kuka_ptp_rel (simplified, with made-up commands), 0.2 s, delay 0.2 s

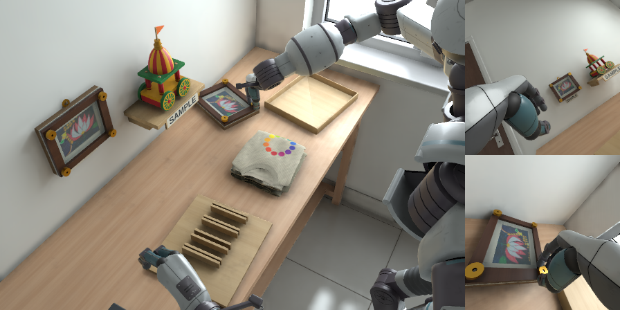R joints 100 51 -104 97 38 -79 111, 768 -360 50, 4 -4 -100, 64 -76 6, 13, tips 17 42 152, 33 74 153, 8 77 154. L joints 123 113 -130 129 -81 -20 150, 534 472 247, 75 -15 -64, -63 13 -77, 24, tips 21 -35 153, 30 -80 155, 6 -80 155. Torso joints 489. Base. Camera 115 820 1112, 38 -60 -71, -85 -53 -1

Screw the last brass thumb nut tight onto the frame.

R: PTP_REL {A1 0.01, A2 0.07, A3 0.00, A4 0.07, A5 -0.01, A6 0.02, A7 0.02}
R: GRIP(15.0)
R: SET_thumb({thumb_x -6.0, thumb_y -16.1, thumb_z 4.0})
R: SET_index({index_x 1.1, index_y 7.1, index_z 2.0})
R: SET_middle({middle_x 0.0, middle_y 9.1, middle_z 3.0})
L: PTP_REL {A1 -0.03, A2 0.06, A3 0.05, A4 0.09, A5 0.09, A6 0.01, A7 -0.13}
L: GRIP(24.3)
